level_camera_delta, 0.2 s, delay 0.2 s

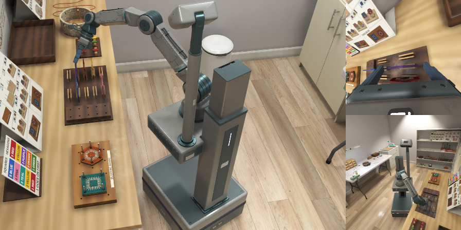R -453 1354 1715, -40 75 -52, -16 50 85, 110. Base. Camera 1458, 3 71 70, 100 -4 0

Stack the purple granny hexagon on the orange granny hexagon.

R503529482501500501500 B500500500
